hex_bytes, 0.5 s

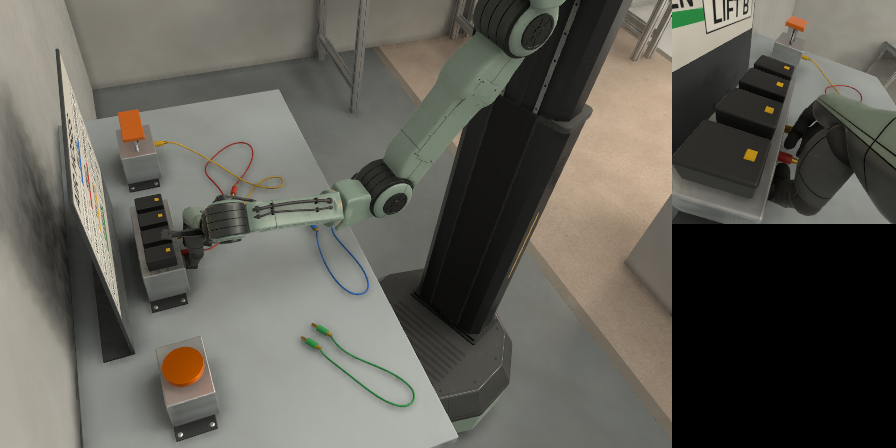R -273 974 787, -30 95 -9, -24 1 97, 12, tips 22 34 129, 23 78 129, 8 52 89, -14 49 79. Base. Camera 1013, 4 74 67, 100 -5 0

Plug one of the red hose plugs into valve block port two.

801804789800800800DEB8008008007FC80780E800800800800800800800800800
